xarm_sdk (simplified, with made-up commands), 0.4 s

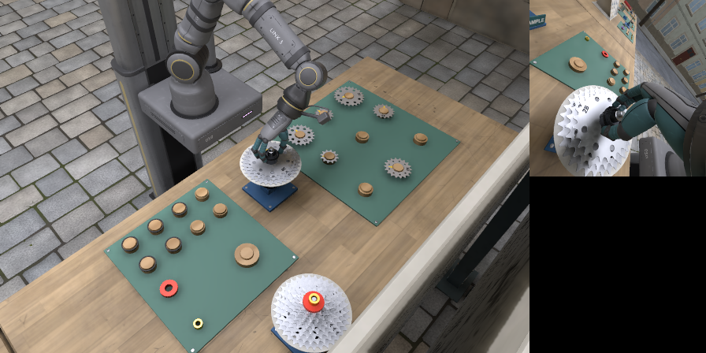R 432 -38 143, 1 -1 -100, -26 -97 1, 37, tips 12 14 105, 18 63 106, 3 64 106. Base. Camera 915 -550 892, -45 46 -77, 70 71 1
arm.set_servo_cartesian([432.1, -38.1, 142.9, 179.5, -0.5, -14.9])
arm.set_gripper_position(394)
arm.move_thumb(12.4, 13.8, 104.7)
arm.move_index(18.1, 63.3, 105.7)
arm.move_middle(3.2, 64.4, 105.5)
base.move(0.0, 0.0, 0.0)

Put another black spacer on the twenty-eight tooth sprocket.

arm.set_servo_cartesian([432.5, -38.2, 132.2, 178.8, -0.6, -14.9])
arm.set_gripper_position(364)
arm.move_thumb(12.5, 15.3, 104.6)
arm.move_index(18.0, 62.1, 105.6)
arm.move_middle(3.3, 63.1, 105.2)
base.move(0.2, 0.2, 0.0)
